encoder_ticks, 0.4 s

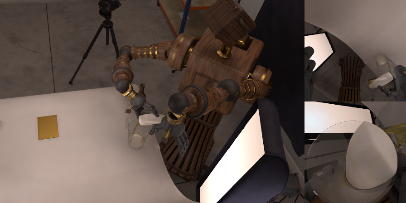R joints -4 62 127 -65 67 -61, 401 -192 210, 5 87 -48, 1 -48 -88, 69, tips 0 -45 145, 23 41 147, 0 42 146, -23 37 147. L joints 113 -20 4 9 -116 113, 667 -7 475, 0 0 -100, 0 -100 0, 126, tips 0 76 145, 23 -74 147, 0 -74 147, -23 -74 147. Torso joints 669. Camera 1343 151 1468, -62 -24 -75, -48 87 13
2001,2749,3488,1304,2808,1352,69,0,-45,145,23,41,147,0,42,146,-23,37,147,3331,1817,2095,2146,733,3329,126,0,76,145,23,-74,147,0,-74,147,-23,-74,147,669

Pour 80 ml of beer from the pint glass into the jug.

2007,2739,3477,1317,2820,1356,55,0,-18,140,23,25,144,0,28,145,-23,21,144,3340,1818,2079,2148,741,3328,126,0,76,145,23,-74,147,0,-74,147,-23,-74,147,669
